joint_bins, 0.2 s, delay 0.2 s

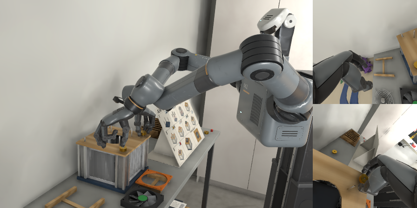R joints 90 52 -93 99 106 -108 -167, 518 -195 195, 0 0 -100, -65 -76 0, 34, tips 16 21 124, 26 72 125, 6 72 124, -13 40 66. L joints 119 60 -123 111 70 -43 84, 640 119 283, 0 0 -100, -100 2 0, 44, tips 17 -16 124, 26 -77 125, 6 -77 124, -13 -40 67. Torso joints 747. Base. Camera 618 1022 697, -12 -95 -29, -99 11 6

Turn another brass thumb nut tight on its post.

128 128 128 127 129 128 129 60 128 130 128 128 127 128 128 127 128 128 128 128 128 128 128 128 128 128 128 118 128 128 128 128 128 128 128 128 128 128 128 128 128 128 128 128
